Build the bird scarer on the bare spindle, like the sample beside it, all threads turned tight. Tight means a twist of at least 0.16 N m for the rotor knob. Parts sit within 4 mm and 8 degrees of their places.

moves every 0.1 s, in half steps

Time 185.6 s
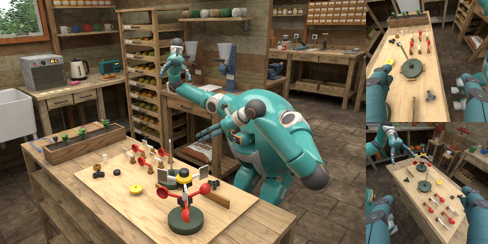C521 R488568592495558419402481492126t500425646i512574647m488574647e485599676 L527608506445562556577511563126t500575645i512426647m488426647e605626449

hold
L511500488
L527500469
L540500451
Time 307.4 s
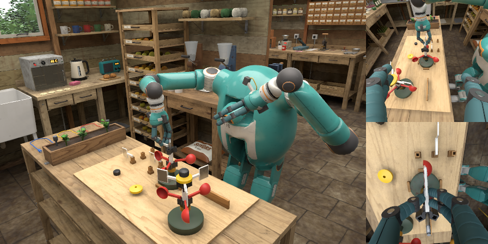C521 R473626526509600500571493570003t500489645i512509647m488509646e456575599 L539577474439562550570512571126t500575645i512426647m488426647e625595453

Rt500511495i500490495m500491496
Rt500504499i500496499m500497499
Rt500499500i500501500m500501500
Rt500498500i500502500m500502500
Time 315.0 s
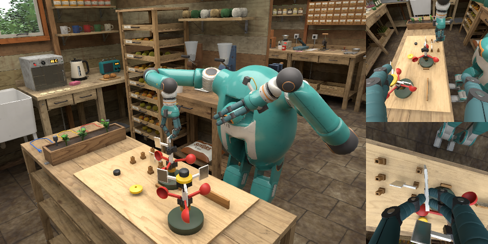C521 R483627549497600495584499446003t500490645i512509647m488509647e454572620 L538577474439562550570512571126t500575645i512426647m488426647e625595453

R579466426503572499500
R574464419503570499500
R570466417500566500500
R561470422497562501500
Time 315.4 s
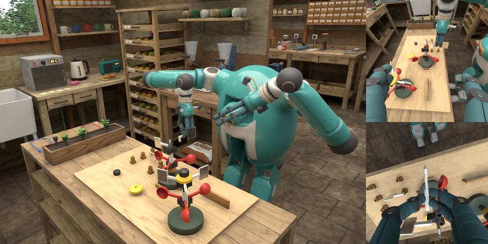C521 R499619532494600498547501412003t500490645i512509647m488509647e457570592 L538577474439562550570511571126t500575645i512426647m488426647e625595453

R532488440499544502500
R504506462499526502500
R493512483498512499500
hold
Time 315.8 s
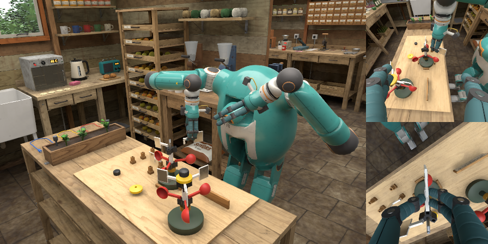C521 R502619523492600499525501403003t500490645i512509647m488509647e461569582 L538577474439562550570511571126t500575645i512426647m488426647e625595453

hold
hold
R482500495496500500500
R462502491493500501500
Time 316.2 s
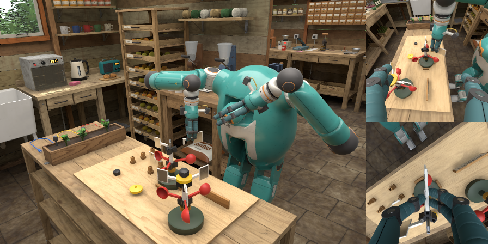C521 R501619522492600497525499403003t500490645i512509647m488509647e461570583 L539577474439562550570512571126t500575645i512426647m488426647e625595453

R451504490491502500500
R453508491492502498500
R470514493
R490518497e497504505
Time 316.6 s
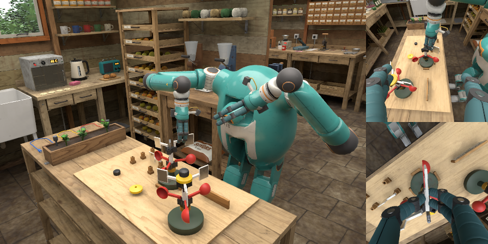C521 R492621521493599492524494403003t500490645i512509647m488509647e459572589 L538577474439562550570512571126t500575645i512426647m488426647e625595453

R499522497e499504502
R499522497499500502500
R500516500
hold
